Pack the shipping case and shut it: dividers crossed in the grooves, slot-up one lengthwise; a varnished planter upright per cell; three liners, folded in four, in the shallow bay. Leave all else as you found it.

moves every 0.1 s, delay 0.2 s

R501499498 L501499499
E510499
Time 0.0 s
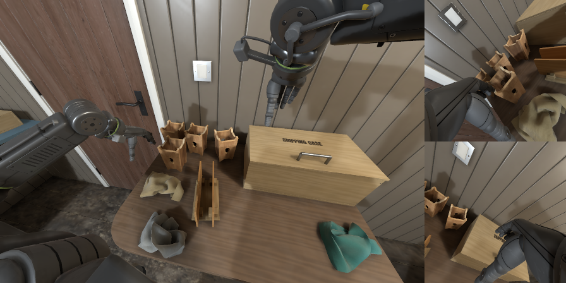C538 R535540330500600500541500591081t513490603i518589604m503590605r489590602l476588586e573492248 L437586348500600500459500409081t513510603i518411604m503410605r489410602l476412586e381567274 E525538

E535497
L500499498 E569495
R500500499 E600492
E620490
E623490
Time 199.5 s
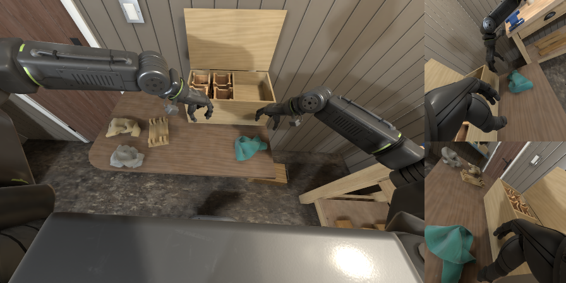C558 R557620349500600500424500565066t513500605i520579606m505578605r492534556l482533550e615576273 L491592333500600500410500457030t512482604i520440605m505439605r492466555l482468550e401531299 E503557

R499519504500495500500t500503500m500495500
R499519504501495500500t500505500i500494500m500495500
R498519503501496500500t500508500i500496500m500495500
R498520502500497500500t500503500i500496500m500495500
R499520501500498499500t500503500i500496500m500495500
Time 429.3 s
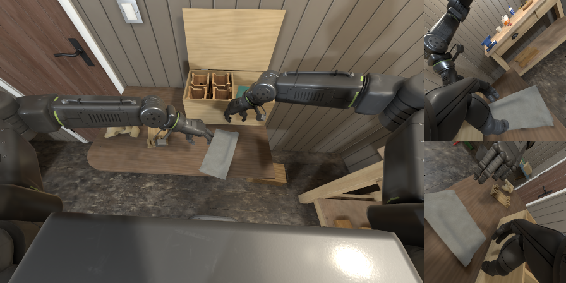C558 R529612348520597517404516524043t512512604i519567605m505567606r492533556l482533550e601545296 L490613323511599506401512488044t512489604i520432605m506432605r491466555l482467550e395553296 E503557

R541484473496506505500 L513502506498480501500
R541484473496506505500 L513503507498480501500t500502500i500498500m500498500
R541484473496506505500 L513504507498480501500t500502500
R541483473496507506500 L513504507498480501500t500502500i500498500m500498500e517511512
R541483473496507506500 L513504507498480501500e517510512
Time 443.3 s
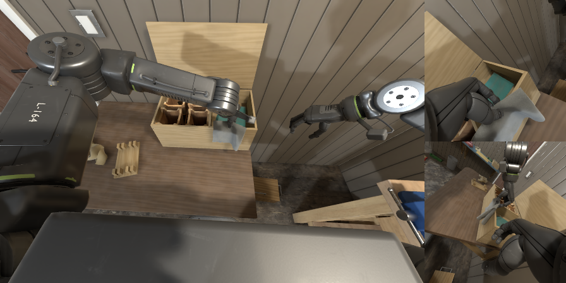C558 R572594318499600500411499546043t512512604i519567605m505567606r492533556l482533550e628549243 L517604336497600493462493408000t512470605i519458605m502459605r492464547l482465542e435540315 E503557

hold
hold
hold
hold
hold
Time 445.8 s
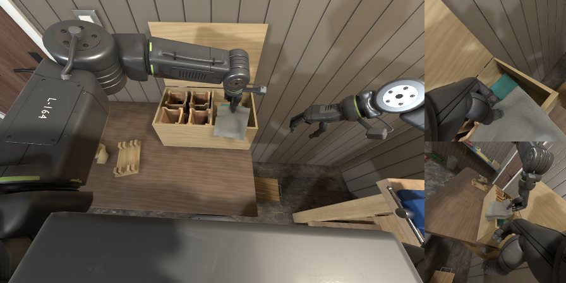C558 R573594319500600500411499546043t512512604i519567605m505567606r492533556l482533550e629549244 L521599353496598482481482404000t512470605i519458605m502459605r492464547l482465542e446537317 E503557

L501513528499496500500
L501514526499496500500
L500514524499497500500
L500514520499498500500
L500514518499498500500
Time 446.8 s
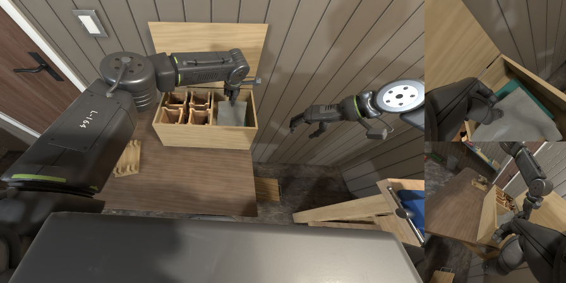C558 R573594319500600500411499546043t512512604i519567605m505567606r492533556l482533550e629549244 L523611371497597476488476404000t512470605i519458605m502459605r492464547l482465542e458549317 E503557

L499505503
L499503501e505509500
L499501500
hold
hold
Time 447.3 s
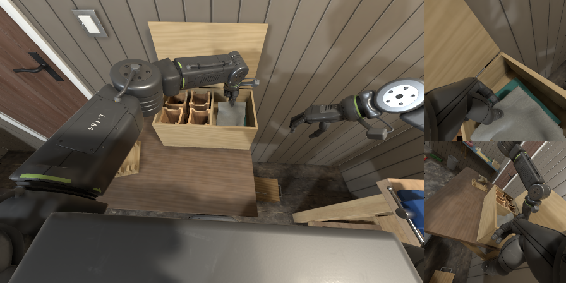C558 R573593319500600500411499546043t512512604i519567605m505567606r492533556l482533550e629549244 L523613373497597475488475404000t512470605i519458605m502459605r492464547l482465542e460552317 E503557

L499499499500500500500
hold
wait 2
L499500499
L499501500
L499503501e505508499
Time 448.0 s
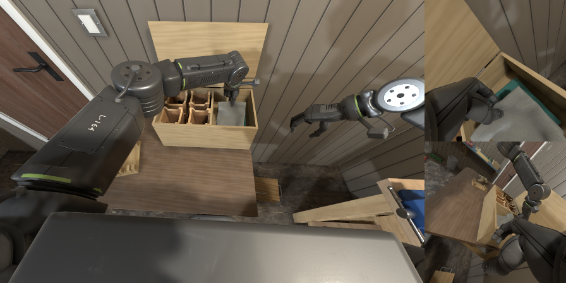C558 R573593319500600500411499546043t512512604i519567605m505567606r492533556l482533550e629549244 L523613373497597475488475404000t512470605i519458605m502459605r492464547l482465542e460552317 E503557

L499505503e506513498
L499508504e508513498
R499500499 L499510505
L499511506
L499511507500500500500
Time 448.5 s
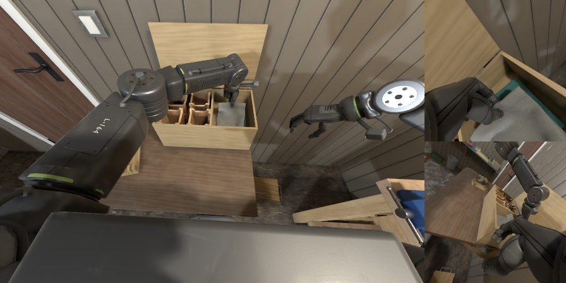C558 R573594319500600500411499546043t512512604i519567605m505567606r492533556l482533550e629549244 L523617375497597475488474404000t512470605i519458605m502459605r492464547l482465542e462557316 E503557

L499511507
L499511506
L499509505
L500507504
L499505502
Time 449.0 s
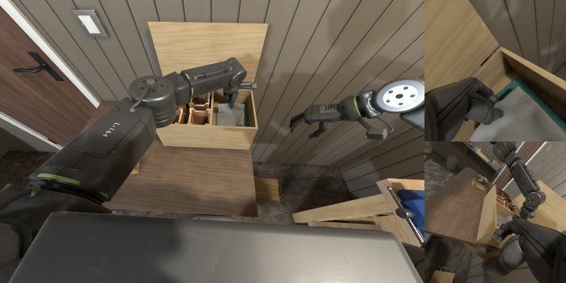C558 R573594319500600500411499546043t512512604i519567605m505567606r492533556l482533550e629549244 L523621378497597474488474404000t512470605i519458605m502459605r492464547l482465542e467560315 E503557

L499503501
hold
hold
hold
hold
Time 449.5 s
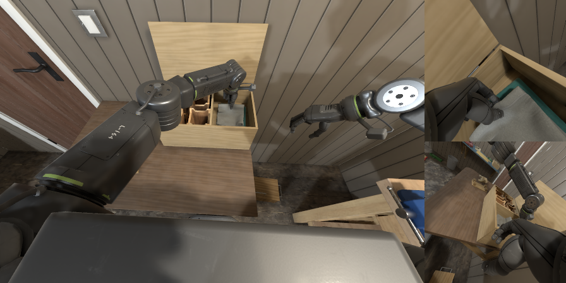C558 R573594319500600500411499546043t512512604i519567605m505567606r492533556l482533550e629549244 L523623379497597474488474404000t512470605i519458605m502459605r492464547l482465542e469561314 E503557

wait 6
Li498510496m503508495
Lt502485494i500504498m503503497r500501501l500500501
Lt501499499i502491501m501493500r500502505l501501503
Lt500509500i501487501m499486500r500501505l501502506
Lt499512500i500486499m500484500r500501507l500501504
Li500490499
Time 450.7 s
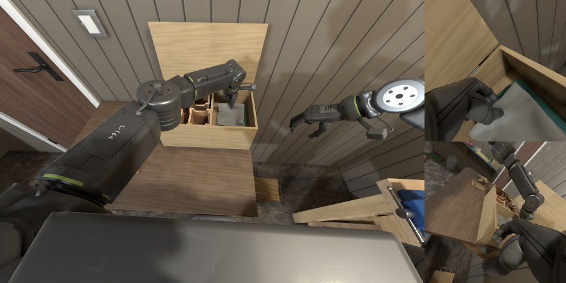C558 R573594319500600500411499546043t512512604i519567605m505567606r492533556l482533550e629549244 L523623379497597474488474404006t513470604i520450606m505452605r492466551l482466545e469561314 E503557

Lt500505500i500495499m501495500r500501503l500500501
Ll500500501
hold
Ll501501502
hold
Ll500500501
hold
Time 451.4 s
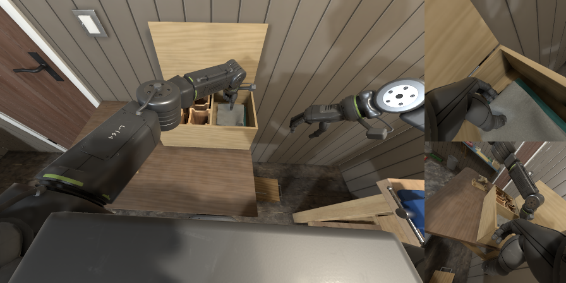C558 R573594319500600500411499546043t512512604i519567605m505567606r492533556l482533550e629549244 L523623379497597474488474404027t513480604i520441605m506441605r492467555l482467550e469561314 E503557

hold
L499497498
L499494498t500501500i500499500m500499500
L498491498
L498489498t500502500i500498500m500498500
L498488498t500502500
L499488498t500503500i500498500m500498500
L499487499
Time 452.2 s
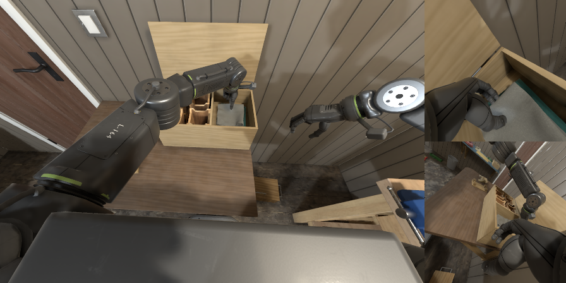C558 R573594319500600500411499546043t512512604i519567605m505567606r492533556l482533550e629549244 L523620379497597475488474404029t512481604i520439605m506440605r492467555l482467550e468560314 E503557

L499487498m500498500
L498486497
L498486495501500500500
L497484494
L497481492502499500500
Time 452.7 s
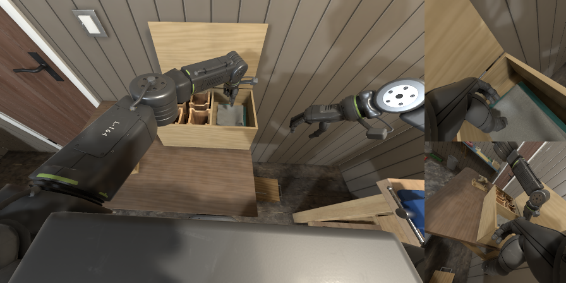C558 R573594319499600500411499546043t512512604i519567605m505567606r492533556l482533550e629549244 L523615379497597475488474404034t512484604i520438605m506437605r492467555l482467550e466557315 E503557

L497478490503500500500
L496476488504500500500e481482504
L494474485504501500500
L493473483504502499500
L492474483503503499500
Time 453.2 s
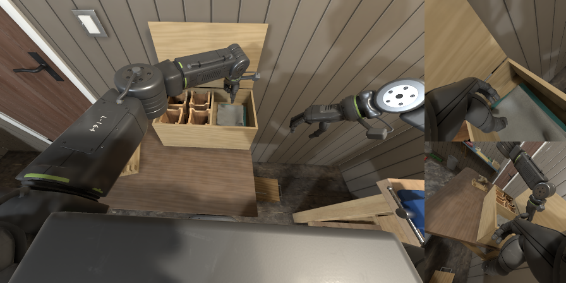C558 R573594319499600500411499546043t512512604i519567605m505567606r492533556l482533550e629549244 L522607376497598479488479403034t512484604i520438605m506437605r492467555l482467550e459551317 E503557

L492476484503504499500
L493479485503504500500
L494482487502503500500
L495485488502502500500e489488499
L496488491e494488499
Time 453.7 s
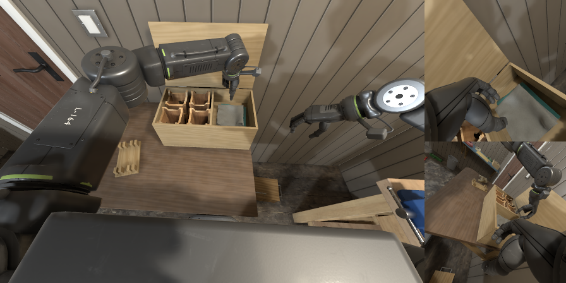C558 R573594319499600500411499546043t512512604i519567605m505567606r492533556l482533550e629549244 L520597370497599484484484403034t512484604i520438605m506437605r492467555l482467550e449545317 E503557

L497492493501501499500e496488499
L497494495e498490499
L497496497500501500500e499493499
Le500496499
hold
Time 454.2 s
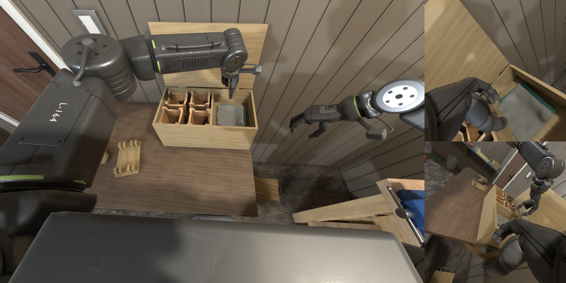C558 R573594319499600500411499546043t512512604i519567605m505567606r492533556l482533550e629549244 L519594367497599486482486403034t512484604i520438605m506437605r492467555l482467550e447540317 E503557

hold
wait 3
L500500499
hold
hold
hold
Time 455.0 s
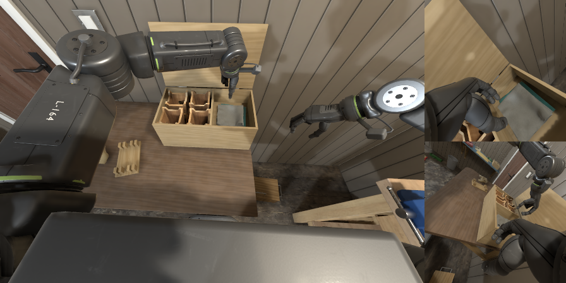C558 R573594319500600500411499546043t512512604i519567605m505567606r492533556l482533550e629549244 L519593367497599486481485403034t512484604i520438605m506437605r492467555l482467550e447539317 E503557

hold
B499502500
B498507500
B496515500
B494523500
B492530500
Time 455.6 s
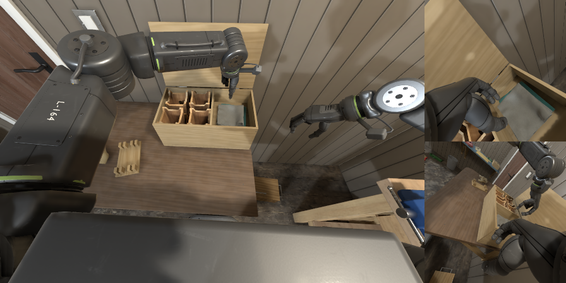C558 R572594319499600500411499546043t512512604i519567605m505567606r492533556l482533550e628549244 L518594367496599486482485403034t512484604i520438605m506437605r492467555l482467550e445539317 E503557

B490537500
B488544500
B487550500
B485555500
B484560500
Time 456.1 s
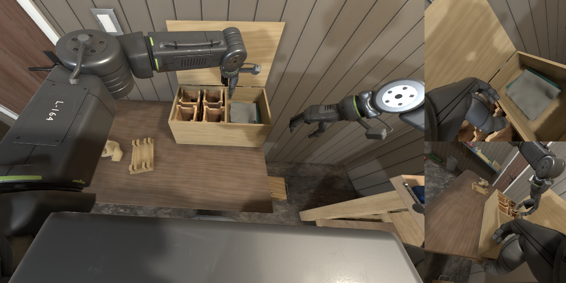C558 R572594319499600500411499546043t512512604i519567605m505567606r492533556l482533550e628549244 L518594367497599486482485403034t512484604i520438605m506437605r492467555l482467550e446539317 E503557

B483563500
B482566500
B481568500
L499499499 B481570500
B481570500
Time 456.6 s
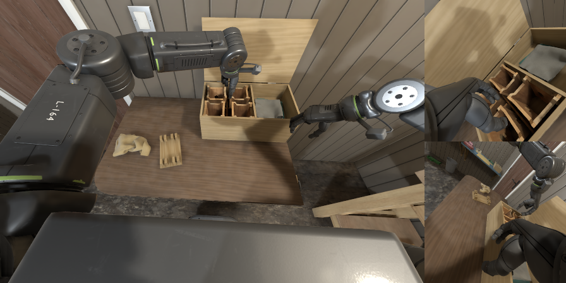C558 R573594319500600500411499546043t512512604i519567605m505567606r492533556l482533550e625549243 L519594367497599486481485403034t512484604i520438605m506437605r492467555l482467550e443539316 E503557

B482569500
B482567500
B482565500
B483562500
B485558500
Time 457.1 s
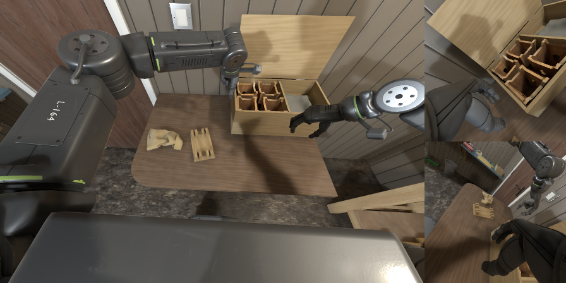C558 R573594319500600500411499546043t512512604i519567605m505567606r492533556l482533550e629549244 L519594367497599486481485403034t512484604i520438605m506437605r492467555l482467550e448539317 E503557

B486552500
B487547501
B489541501
B491534500
B493526499
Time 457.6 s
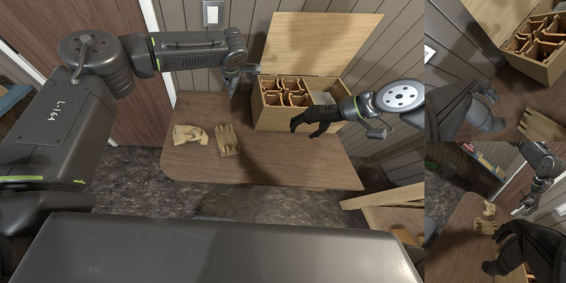C558 R573594319500600500411500546043t512512604i519567605m505567606r492533556l482533550e628549244 L519594367497599486481485403034t512484604i520438605m506437605r492467555l482467550e446540317 E503557

B495519500
B497511500
hold
hold
R500500499 L500500499
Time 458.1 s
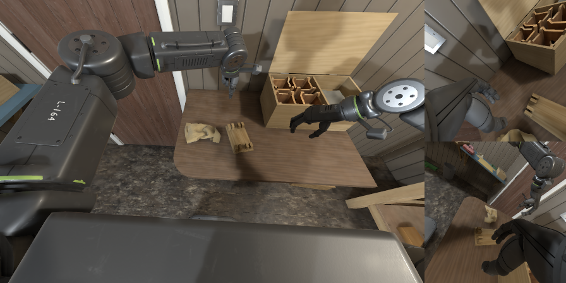C557 R573594319500600500411500546043t512512604i519567605m505567606r492533556l482533550e630549245 L519593367497599486481485403034t512484604i520438605m506437605r492467555l482467550e448540317 E503557

R496500500m500499500 L496500499t500499500
R492500500500499499500t500501500i501499500 L492501499499499499500t501500500m500501500
R489501501500499498500i501500500 L489502499t500499500m499500500
R487503503501498497500t500505500i500498500m500497499r500500499l500500499 L488503500498498498500m500501500
R485505505501498497500t500502500m500499500r500501500l501500500 L487504500498498498500t500499500i500501500m500501500
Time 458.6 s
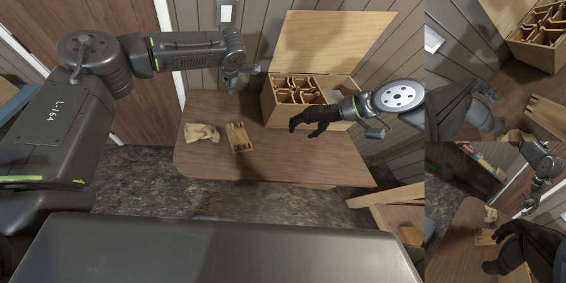C558 R571594319500600500411500546042t512512604i520567605m505566606r492533556l482533550e629549246 L517594367497599485482485403033t513483604i520438605m506437605r492467555l482467550e446540317 E503557

R480506506501497496500t500504500i500498500m500497500l500500499 L484505501497497498500t500496500i500502500m500502500
R475507507501497495500t500501500i500498500m500499500l500500501 L481507501497497497500t500499500
R470509508501496495500t500504500i500498500m500498500l500500499 L477508501497497497500t500497500
R466510510501495494500t500501500i500498500l500500501 L475509501496497496500t500493499i500503500m500503500r500499498l501500499
R462512512501495493500t500504500m500498500l501500500 L472510501495496496500t500499500i501500500m500500501r500499500l501500500
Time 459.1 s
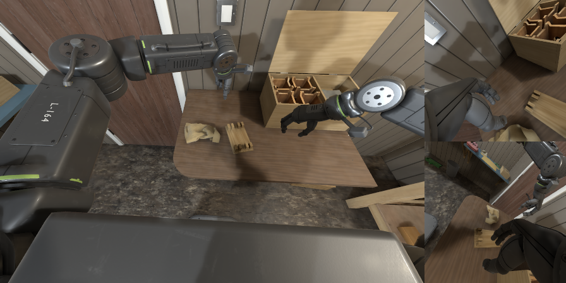C558 R565597322505600501410504543036t513516605i520564605m505563605r492534555l482533550e627547255 L512596368501598482485482403029t513481604i520440605m505439605r492467555l482467550e439542317 E503557

R458513513501494492500t500501500i500498500r500499500l500500501e481491548 L470511501495496496500t500495499i500503500m500503500r500500499
R456514513502494492500t500504500m500498500l500500499e475490551 L466512502495495496500t500503500i500501500m500501500r500500501
R454514514502494492500t500501500i500498500m500498500l499500500 L463513502494495495500t500501500i500502500m500502500
R453514514502494492500t500502500i500499500l500500499 L462514502494494495500t500499500i500501500m500502500e474508494
R453514514502493492500t500507498i500496499m500496499r500501499 L461514502493494495500t500500501i500501500
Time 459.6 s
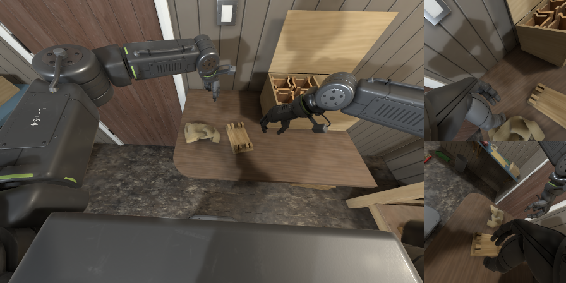C558 R549602327516599503407514535029t513520605i520562605m505561605r492534556l482533550e619544274 L501601368508597476489476403023t513478604i520442605m505442605r492466555l483467550e429546315 E503557

R453514514502493491500t500501500i500500501m500499500r500501500l501500500 L462515502493494495500t500498500i500502500m500502499
R454515514502493491500t500504499i500498500m500498499r500500499 L462517502493494495500t501492498i499505499m500505498r500500498l500500498
R454515514502494492500t500498501m500499501r500500501 L464519502494494494500t500499500i499500500m500501500r500501500l500500501
R454515514502494492500t500500501m500499500 L466522502494494495500t500495499i500501500m500502500r500500499l500500499
R455516514502494492500t500505499i500496499m500497499r500500499l500500499e447501536 L470525501494494495500t499503501m500499501r500500501l500500501
